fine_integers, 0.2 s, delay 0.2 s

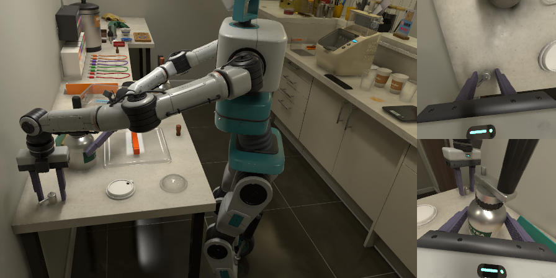R 598 193 874, 42 78 -45, 88 -48 0, 99. L 591 406 821, 0 0 -100, -93 -36 0, 52. Base. Camera 73 1150 1521, 6 -86 -50, -99 -11 7
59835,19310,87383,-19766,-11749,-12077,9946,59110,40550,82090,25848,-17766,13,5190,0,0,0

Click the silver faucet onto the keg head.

59850,19336,87401,-19759,-11759,-12108,8945,58763,40433,82100,24435,-19660,13,5190,-17,0,0
